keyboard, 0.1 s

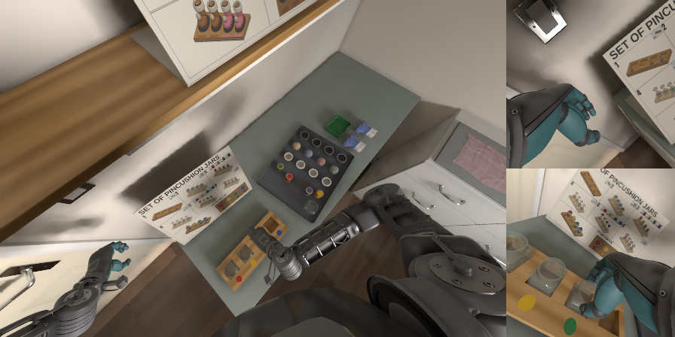R 23 796 -20, 0 100 0, -70 0 71, 43, tips 15 17 124, 23 74 125, 6 75 125, -10 43 56. L -449 663 -69, -2 100 0, 58 1 -82, 29, tips 15 -25 124, 24 -69 125, 6 -69 126, -10 -40 66. Base. Head -19 69. Camera 872, 0 93 36, 100 0 0

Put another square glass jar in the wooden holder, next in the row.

R> x13 thumb -3 -29 7 index 2 13 3 middle 0 13 4
